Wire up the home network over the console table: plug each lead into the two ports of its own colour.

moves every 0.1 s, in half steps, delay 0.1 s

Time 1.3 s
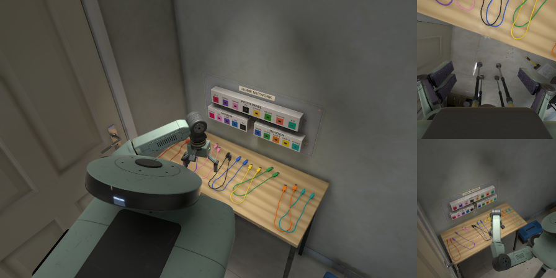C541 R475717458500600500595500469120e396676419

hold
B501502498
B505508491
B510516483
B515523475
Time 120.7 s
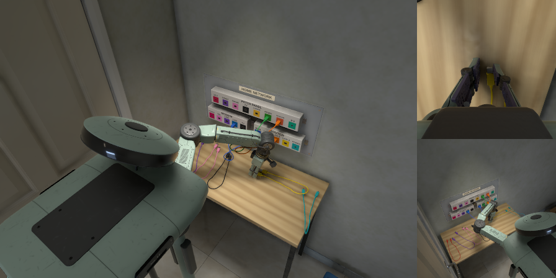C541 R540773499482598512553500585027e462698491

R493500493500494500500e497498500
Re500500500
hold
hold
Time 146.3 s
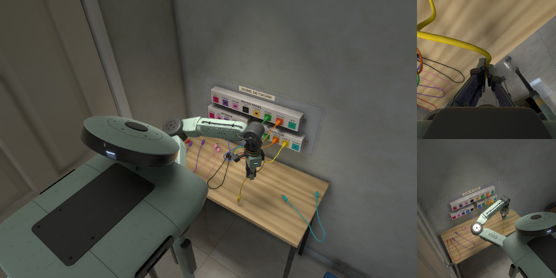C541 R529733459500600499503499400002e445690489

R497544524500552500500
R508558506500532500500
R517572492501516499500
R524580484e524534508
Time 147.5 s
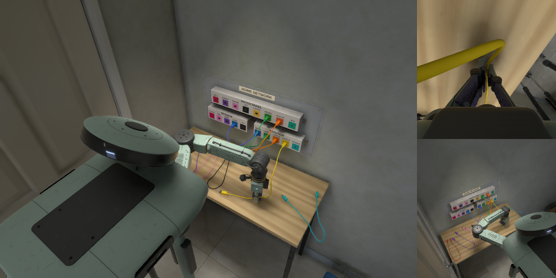C541 R538774456499600500469500405002e457710493

R500504500500500500540
R500500500499500499540
R500498500499500499534
hold
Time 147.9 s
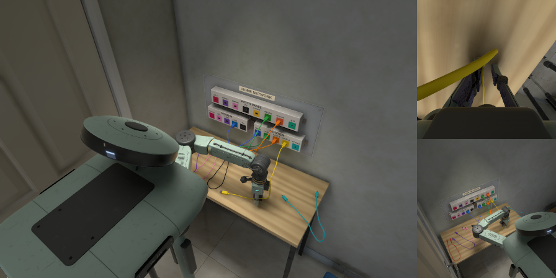C541 R539775456500600500469500405029e456711493

hold
hold
R500498500
R499486496
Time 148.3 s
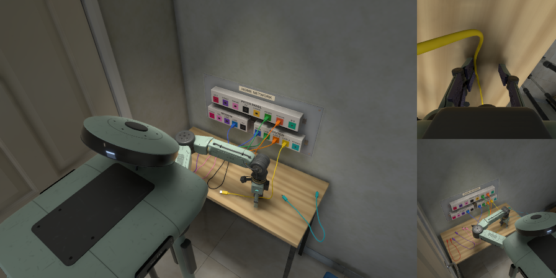C541 R539774456500600500469500405050e456711493

R496470493
R492452488e500468497
R488438487
R488432484
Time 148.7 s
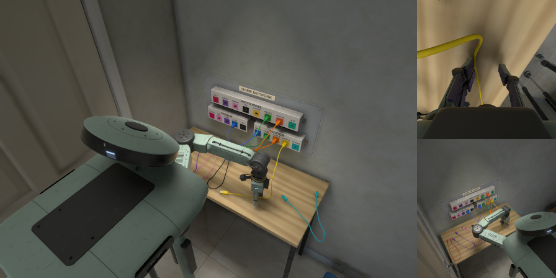C541 R538767454500600500469500405050e455705492

R489432485
R492444488
R493462493
R496482496
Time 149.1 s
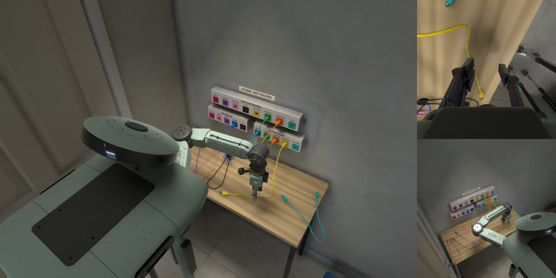C541 R535753451500600500469500405050e455700492

hold
hold
hold
R499490499501506501496
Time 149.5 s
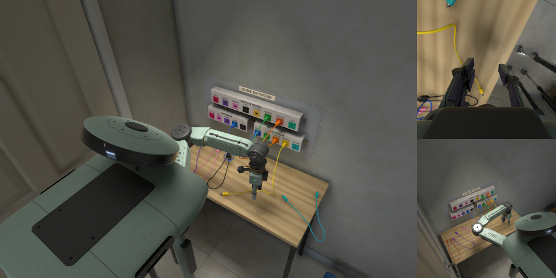C541 R535752451500600500469500405050e455700492

R496476496503514500486e500482497
R495452494504528499500e499472496
R495426494506544497483e502466493
R496400498510560496500e497438484
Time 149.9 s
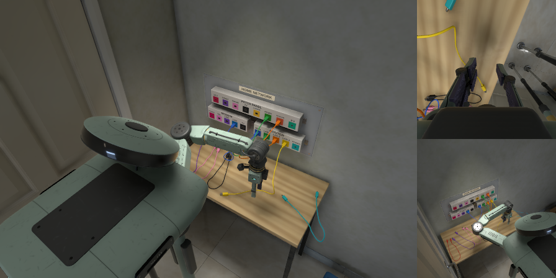C541 R534744450501600502454502411033e455694491

R497382503513572496500e493426480
R497374503517576498500e500440482
R498374504519576497500e505458485
R491384508518576500500e491452481
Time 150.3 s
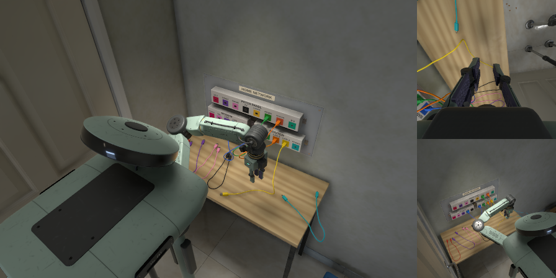C541 R533719450507599512416512447028e454681487

R481398515515576505500e480456483
R462424526512576508500e455472486
R444458537512576511500e428488489
R434506543509576513500e411510494
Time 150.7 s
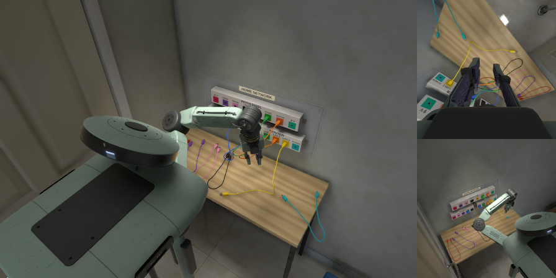C541 R529700453512598516401513495028e449675484

R434548543508578517500e403518490
R446584535505576520500e421534496
R457602527500574521500e443540500
R463612522494574527500e458528498
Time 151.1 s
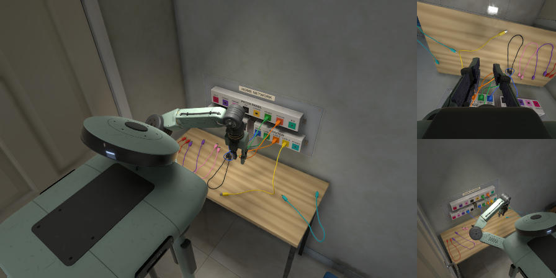C541 R516709462510598515414501550028e430679483

R465612518488572532500e480530505
R469608517484568530500e498526507
R474606516481566530500e506530513
R477598513483562523500e512544516
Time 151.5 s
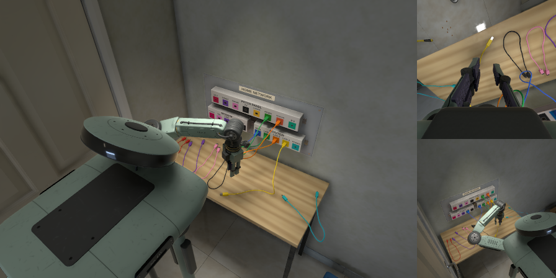C541 R507736467492600504459493591028e426688484

R484584509485554516500e510552518
R491562505490540509500
R496540501494526505500
R497518500
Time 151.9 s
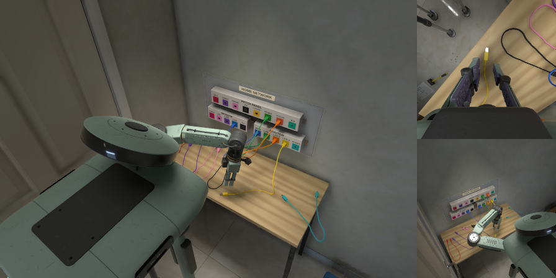C541 R504752468481598499493500600028e428697487

R500504500
R501500501500500500500
hold
R500500500
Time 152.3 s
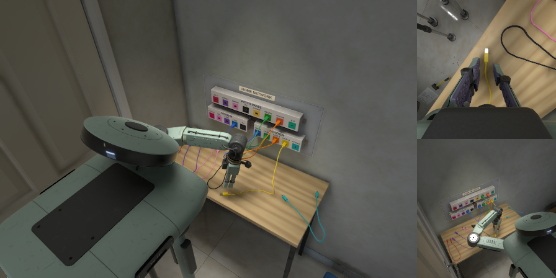C541 R504754468480598499496500600028e428698487

R500502500
R500512500501500501500
R499526499501502504497
R499542499500504506500
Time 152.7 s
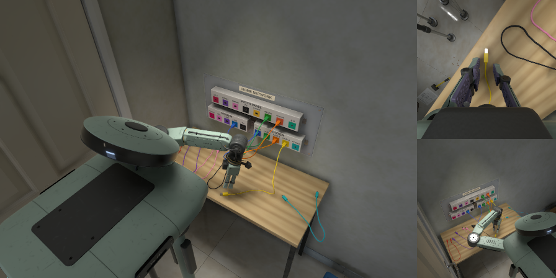C541 R504757468479598500497500600026e429699488

R499554499500504508497e515516508
R499556499500502508500e522516507
R499548499500502506500e518518505
R500538500e508520503
